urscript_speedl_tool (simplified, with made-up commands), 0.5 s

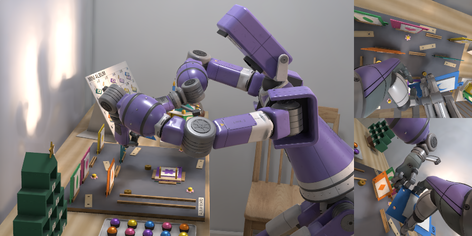R -92 574 1792, -53 84 11, -74 -39 -55, 87, tips 14 -6 125, 24 96 125, 7 97 125, -10 42 56. L -93 585 1744, 65 33 68, 38 -92 8, 7, tips 17 -31 106, 18 -62 108, 6 -44 71, -10 -41 63. Base. Camera 763, 2 28 96, 100 -6 0

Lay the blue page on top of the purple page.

right: speedl(in_tool([0.008, -0.012, 0.000, 0.07, 0.01, 0.06]), a=5)
right: rq_move(63)
right: set_thumb([0.000, 0.000, 0.000])
right: set_index([0.000, 0.000, 0.000])
right: set_middle([0.000, 0.000, 0.000])
right: set_ring([0.000, 0.000, 0.000])
left: speedl(in_tool([-0.048, -0.001, -0.094, 0.20, -0.32, 0.39]), a=5)
left: rq_move(237)
left: set_thumb([0.000, 0.000, 0.000])
left: set_index([0.000, 0.000, 0.000])
left: set_middle([0.000, 0.001, 0.002])
left: set_ring([0.000, 0.000, 0.000])
set_base([0.000, 0.000, 0.000])
